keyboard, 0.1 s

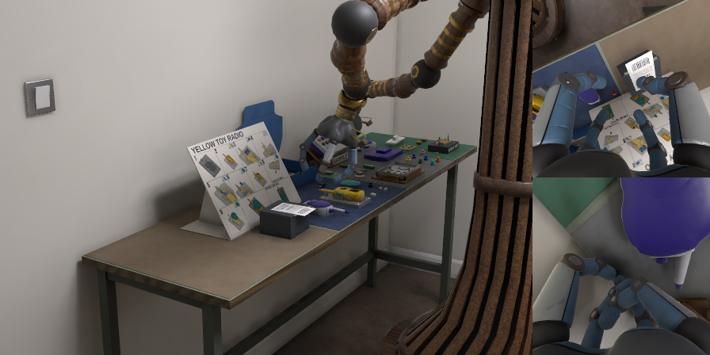R 297 772 3051, -36 92 13, -34 0 -94, 2, tips 0 -26 163, -26 0 110, 0 -4 164, 16 0 141. L 163 605 2103, -35 94 3, -16 -3 -99, 80, tips 0 50 179, 50 0 179, 0 -50 179, -50 0 179. Base. Camera 783, 0 28 96, 100 1 0

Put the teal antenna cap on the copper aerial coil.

R> x2 L> x1
